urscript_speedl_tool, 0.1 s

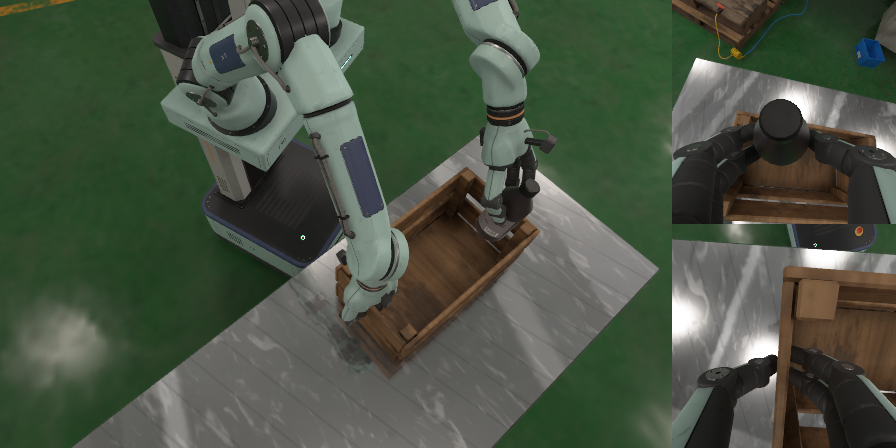R 62 969 299, 0 100 0, 76 0 64, 3, tips 0 -15 176, 15 11 177, -15 10 177. L 324 783 442, 23 87 -44, -62 -22 -76, 54, tips 0 37 176, 15 -40 178, -15 -39 178. Camera 1889, 0 89 46, 100 0 0

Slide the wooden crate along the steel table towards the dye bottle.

speedl(in_tool([-0.009, 0.155, 0.000, 0.00, 0.00, 0.00]), a=5) # right
rq_move(255) # right
set_thumb([0.000, 0.000, 0.000]) # right
set_index([0.000, 0.000, 0.000]) # right
set_middle([0.000, 0.000, 0.000]) # right
speedl(in_tool([-0.001, 0.006, -0.003, 0.14, 0.29, 0.58]), a=5) # left
rq_move(189) # left
set_thumb([0.000, 0.000, 0.000]) # left
set_index([0.000, 0.000, 0.000]) # left
set_middle([0.000, 0.000, 0.000]) # left
